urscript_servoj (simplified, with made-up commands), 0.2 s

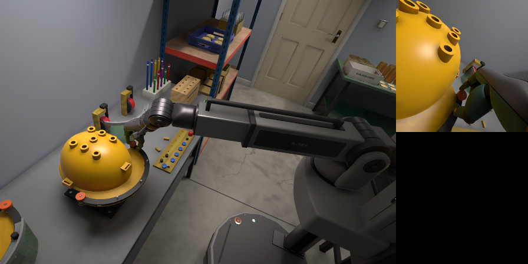R joints -19 88 130 -22 -60 42, 734 187 185, -2 2 -100, 96 -28 -3, 14, tips 15 27 122, 19 76 124, 6 36 87, -8 32 78, -18 32 70. Torso joints 689. Base. Camera 395 671 782, 18 -74 -65, -91 -37 18
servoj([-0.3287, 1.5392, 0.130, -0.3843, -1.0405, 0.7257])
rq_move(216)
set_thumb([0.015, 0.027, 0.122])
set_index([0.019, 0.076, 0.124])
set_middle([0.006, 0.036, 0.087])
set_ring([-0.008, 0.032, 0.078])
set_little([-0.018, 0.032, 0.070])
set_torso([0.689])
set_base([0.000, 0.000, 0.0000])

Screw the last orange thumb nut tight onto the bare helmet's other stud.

servoj([-0.3235, 1.5376, 0.128, -0.3953, -1.0566, 0.7389])
rq_move(255)
set_thumb([0.015, 0.028, 0.122])
set_index([0.014, 0.070, 0.123])
set_little([-0.018, 0.032, 0.071])
set_base([0.000, 0.000, -0.0001])
